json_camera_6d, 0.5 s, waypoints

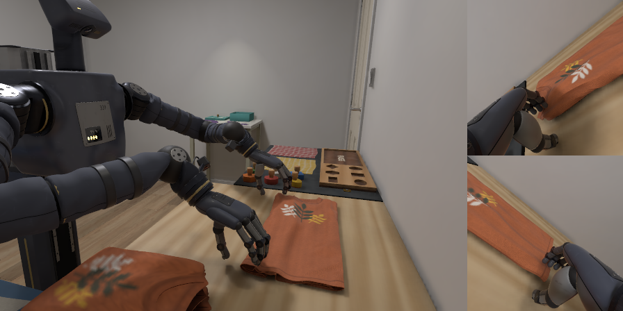R 17 192 582, 17 97 18, 94 -10 -32, 54, tips 15 12 125, 21 81 125, 4 82 125, -13 82 122, -28 84 110. L 125 109 927, 16 97 18, -94 10 32, 55, tips 15 -12 125, 21 -82 125, 4 -82 126, -12 -82 122, -28 -84 109. Base. Camera 355, 1 -97 -24
{"right": {"position": [0.017, 0.192, 0.582], "rotation": [0.292, -0.224, 0.930, 0.942, -0.102, -0.321], "gripper": 0.054, "thumb": [0.015, 0.012, 0.125], "index": [0.021, 0.081, 0.125], "middle": [0.004, 0.082, 0.125], "ring": [-0.013, 0.082, 0.122], "little": [-0.028, 0.084, 0.110]}, "left": {"position": [0.125, 0.109, 0.927], "rotation": [-0.292, 0.219, -0.931, -0.942, 0.101, 0.319], "gripper": 0.055, "thumb": [0.015, -0.012, 0.125], "index": [0.021, -0.082, 0.125], "middle": [0.004, -0.082, 0.126], "ring": [-0.012, -0.082, 0.122], "little": [-0.028, -0.084, 0.109]}, "base": [0.000, 0.000, 0.000]}

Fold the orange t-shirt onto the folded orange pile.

{"right": {"position": [0.012, 0.124, 0.567], "rotation": [0.292, -0.222, 0.930, 0.956, 0.076, -0.283], "gripper": 0.059, "thumb": [0.015, 0.010, 0.125], "index": [0.021, 0.084, 0.125], "middle": [0.004, 0.084, 0.125], "ring": [-0.013, 0.085, 0.122], "little": [-0.027, 0.086, 0.110]}, "left": {"position": [0.121, 0.042, 0.912], "rotation": [-0.292, 0.218, -0.931, -0.956, -0.073, 0.283], "gripper": 0.060, "thumb": [0.015, -0.010, 0.125], "index": [0.021, -0.085, 0.125], "middle": [0.004, -0.085, 0.125], "ring": [-0.012, -0.084, 0.122], "little": [-0.028, -0.087, 0.110]}, "base": [0.000, 0.000, 0.000]}
